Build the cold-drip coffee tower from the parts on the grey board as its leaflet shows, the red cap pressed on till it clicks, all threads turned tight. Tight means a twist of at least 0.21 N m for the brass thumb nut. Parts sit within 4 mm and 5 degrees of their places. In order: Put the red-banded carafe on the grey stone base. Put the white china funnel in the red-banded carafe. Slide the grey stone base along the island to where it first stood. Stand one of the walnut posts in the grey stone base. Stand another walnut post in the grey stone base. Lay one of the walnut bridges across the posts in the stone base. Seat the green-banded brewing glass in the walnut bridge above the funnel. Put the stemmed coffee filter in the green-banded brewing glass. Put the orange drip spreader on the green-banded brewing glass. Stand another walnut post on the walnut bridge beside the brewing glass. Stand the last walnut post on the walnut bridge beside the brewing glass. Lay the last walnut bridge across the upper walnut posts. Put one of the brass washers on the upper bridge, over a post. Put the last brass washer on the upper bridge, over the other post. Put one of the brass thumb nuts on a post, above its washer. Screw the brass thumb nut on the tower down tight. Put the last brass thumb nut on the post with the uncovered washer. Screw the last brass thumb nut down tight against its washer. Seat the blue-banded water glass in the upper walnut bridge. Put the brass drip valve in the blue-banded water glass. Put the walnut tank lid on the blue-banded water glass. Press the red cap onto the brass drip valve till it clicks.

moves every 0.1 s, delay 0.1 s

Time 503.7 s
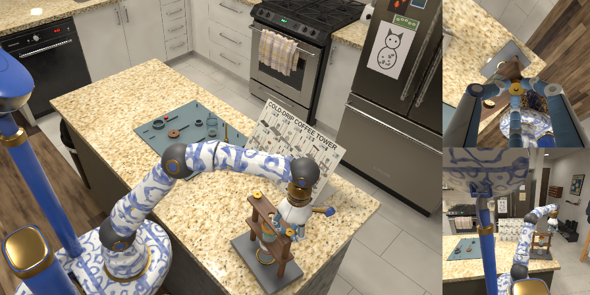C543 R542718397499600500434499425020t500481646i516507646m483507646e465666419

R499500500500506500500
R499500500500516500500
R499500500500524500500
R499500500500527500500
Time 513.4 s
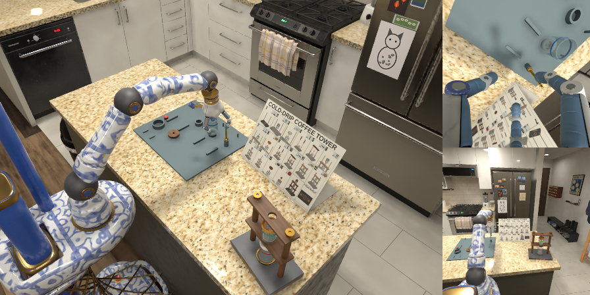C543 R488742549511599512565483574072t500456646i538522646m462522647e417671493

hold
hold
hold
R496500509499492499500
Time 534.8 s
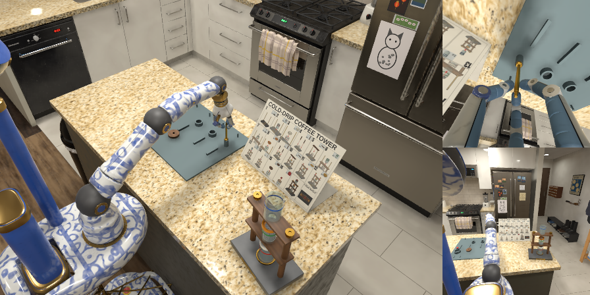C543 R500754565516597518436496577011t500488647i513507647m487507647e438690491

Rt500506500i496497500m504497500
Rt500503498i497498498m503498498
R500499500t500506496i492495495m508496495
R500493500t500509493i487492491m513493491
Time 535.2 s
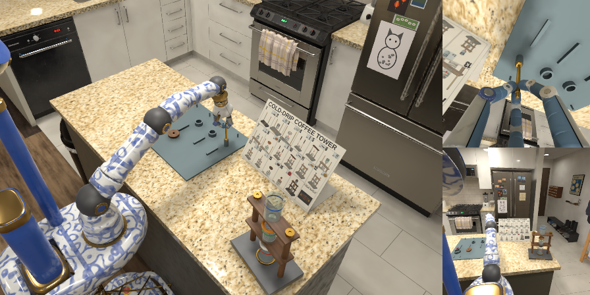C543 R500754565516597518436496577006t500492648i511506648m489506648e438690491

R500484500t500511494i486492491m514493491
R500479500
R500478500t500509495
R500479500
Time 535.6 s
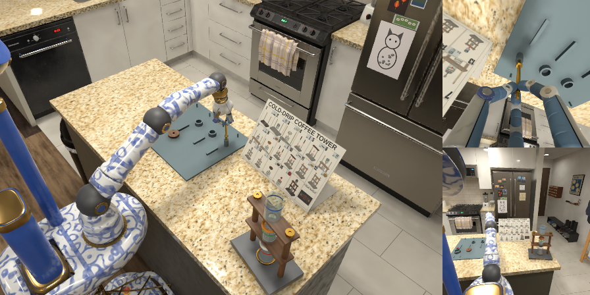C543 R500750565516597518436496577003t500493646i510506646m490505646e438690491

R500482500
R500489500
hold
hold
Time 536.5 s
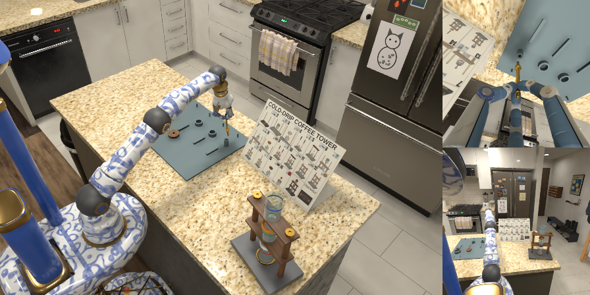C543 R500742565516597518437496577003t500493646i510506646m491505646e438691492

R502489480
R502480467500503500500i486493492m513495493
R503475458500505500500
R504471450499507500500
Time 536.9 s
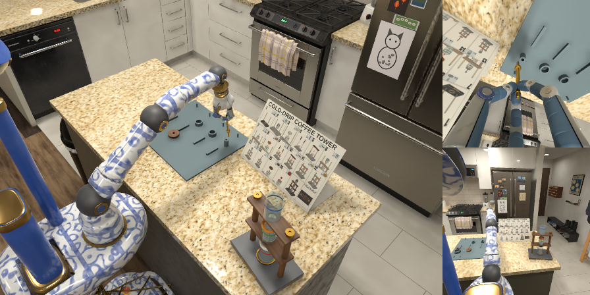C543 R501738557517597518438496579003t500493646i510506646m491505646e436682486

R504468445499508500500
R504466444499509499500
R504466444499509500500
R505467444499509500500
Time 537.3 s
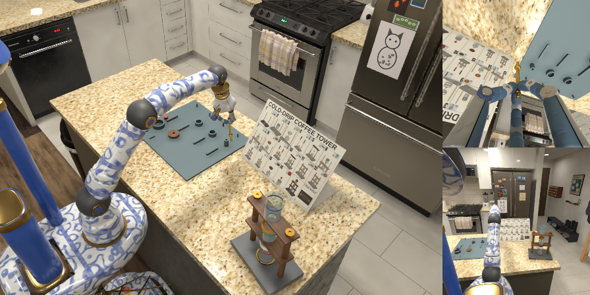C543 R502725535520597516447497585003t500493646i510506646m491505646e430667471

R506467444499509500500
R505467443498509500500
R505467443499509500500
R505467444499509499500
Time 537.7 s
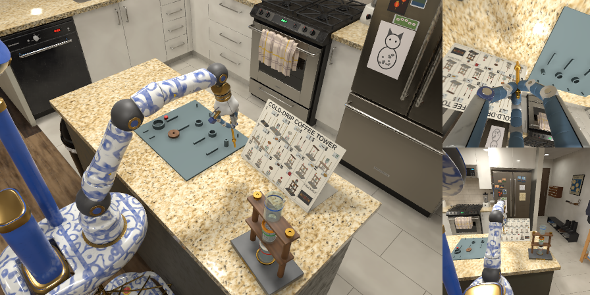C543 R504712512522597512459498591003t500493646i510506646m491505646e423658459

R505467443499509499500
R505467444499508500500
R505468445499507500500
R505471449499505500500
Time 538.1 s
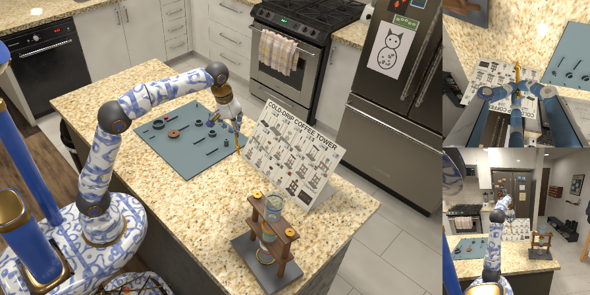C543 R506698488525596509471499596003t500493646i510506646m491505646e417654451

R504475456500504500500
R503481467
R502487478499501500500
R501494489i485493491m514496493
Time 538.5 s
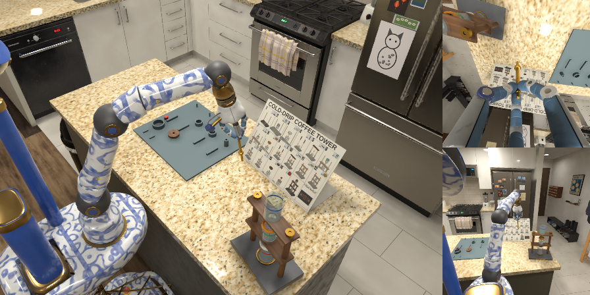C543 R507688471526596508476498597003t500493646i510506646m491505646e416653446

hold
hold
hold
B500499500
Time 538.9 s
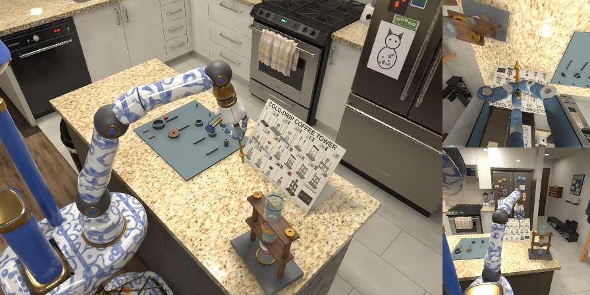C543 R507686466526596507476499597003t500494646i510506646m491506646e417653446

B500493500
B500482500
B499469499
B499461499
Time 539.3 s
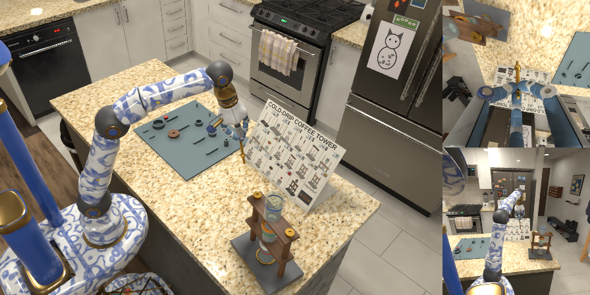C543 R509686465526596507476500597003t500494646i510506646m491506646e419653443

B499458499
B499460500
B499466500
B499477500
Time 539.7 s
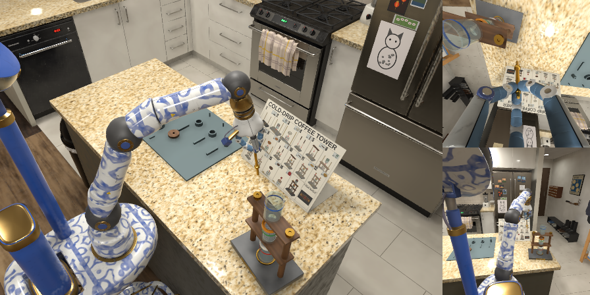C543 R520686451526596507477499597003t500494646i510506646m491506646e429653430

Rt500508496i485494491 B499489499
hold
hold
hold
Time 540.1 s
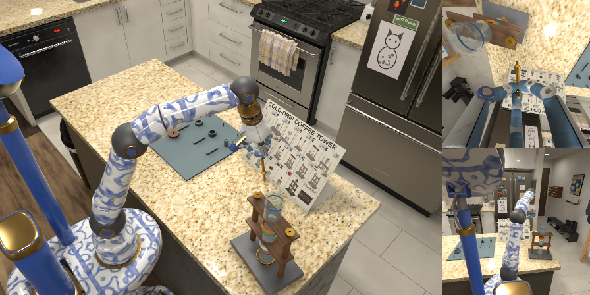C543 R524686446526596507477499597003t500494646i510506646m491506646e433653425

hold
hold
R499498499
R498490494500501500500
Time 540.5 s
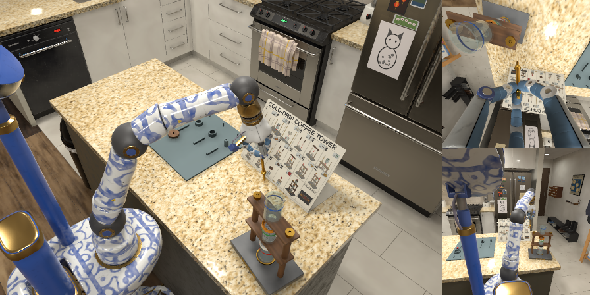C543 R524686446526596507477499597003t500494646i510506646m491506646e433653425

R496480487500503500500
R494468476501506499500
R492461465501509499500
R494460456501511499500
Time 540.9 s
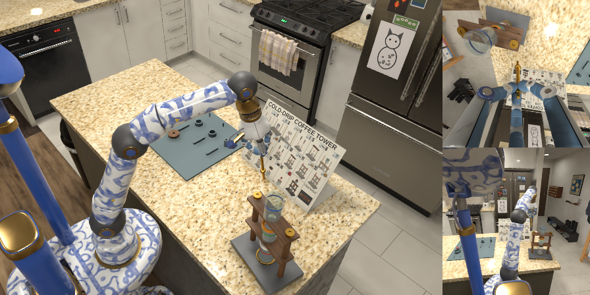C543 R522678441526596506481499598003t500494646i510506646m491506646e433653424

R498465452501512500500
R504477456501510500500
R510491463501507500500
R514505474t501507496i484493490m514495492
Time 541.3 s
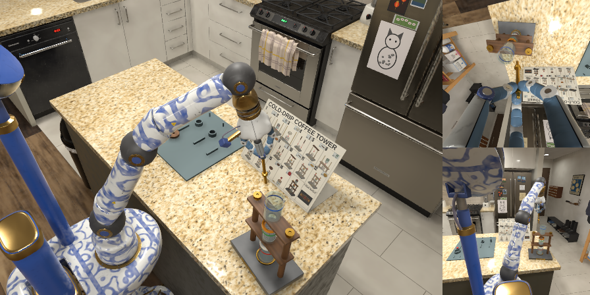C543 R520665424528596504495497600003t500494646i510506646m491506646e441656420

R515515483
R513521491499501502500
R509523497500500505500
R508525500500500506500
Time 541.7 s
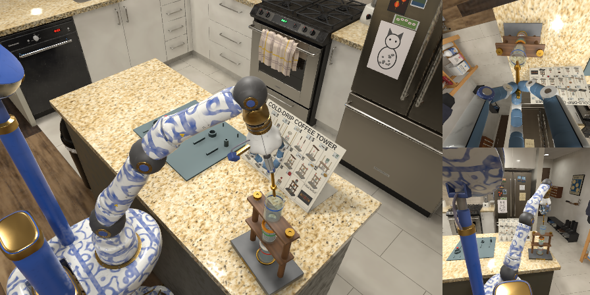C543 R526669414527596503499497600003t500494646i510506646m491506646e445659417

R508527500500500506500
R506527500500500506500
R507526500500500506500
R507523499500500506500
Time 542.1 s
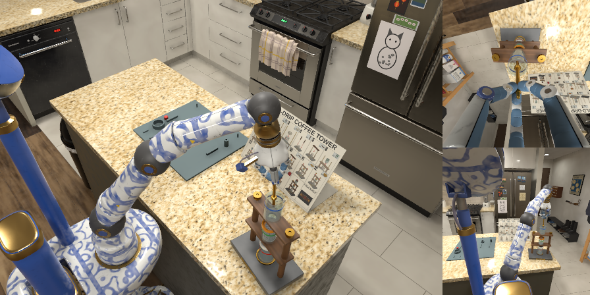C543 R529679414520598504500496600003t500494646i510506646m491506646e448661417

R505520499500500505500
R503512500
hold
hold
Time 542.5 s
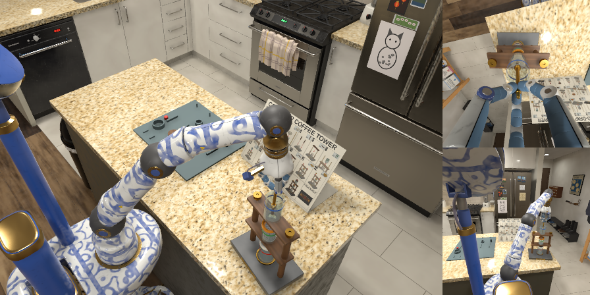C543 R531688414512599504500496600003t500494646i510506646m491506646e452663417

hold
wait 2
Rt501506497
hold
hold
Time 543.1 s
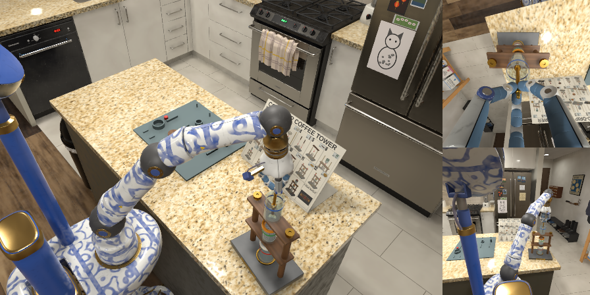C543 R531688414512599504500496600003t500493646i510506646m491506646e452663417

R500501499501500500500
R499503499
R499505499502500501500
R499505499
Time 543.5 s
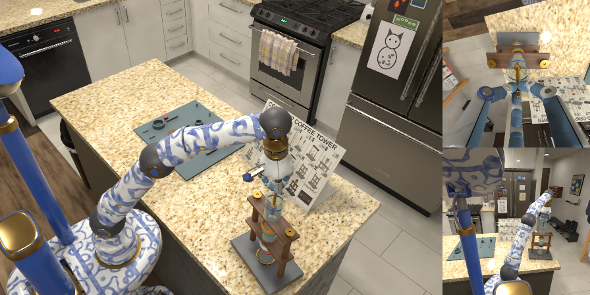C543 R531689414512599505500495600003t500493646i510506646m491506646e451663416

R500505499
R500505500
R500505501
R500505500
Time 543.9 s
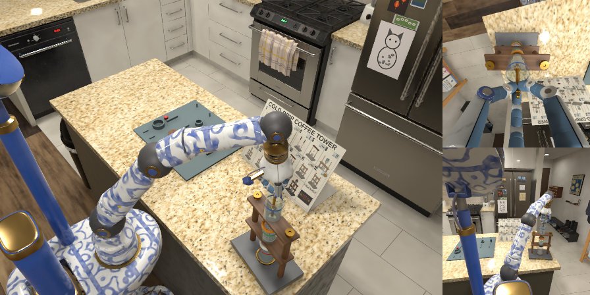C543 R531692413511599506500494600003t500493646i510506646m491506646e450662416

R499505500
R500505500
R500505500
R500505500
